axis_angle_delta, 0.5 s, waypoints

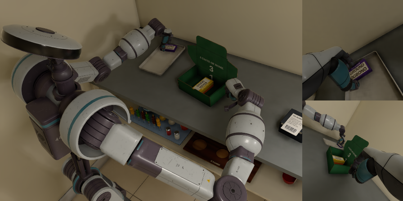R 681 -236 1013, 24 35 -91, 51 75 42, 0, tips 15 58 148, 30 60 152, 3 67 156. L 887 442 898, -5 15 -99, -91 -41 -2, 61, tips 22 -18 153, 30 -98 154, 6 -99 155. Base. Camera -269 -944 2215, 40 58 -71, 72 -68 -15

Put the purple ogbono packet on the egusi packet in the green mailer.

right position: 0.0 0.0 0.0; rotation: -0.38 0.78 0.50 0.2; gripper: 0.0; thumb: 0.1 0.9 -0.4; index: 0.0 -0.4 -0.2; middle: 0.1 -0.7 -0.3
left position: 0.0 0.0 -1.2; rotation: -0.01 -0.98 -0.22 0.2; gripper: 6.1; thumb: 0.0 -0.1 0.0; index: -0.1 0.0 0.0; middle: 0.0 0.0 0.0
base: 0.0 0.0 0.0
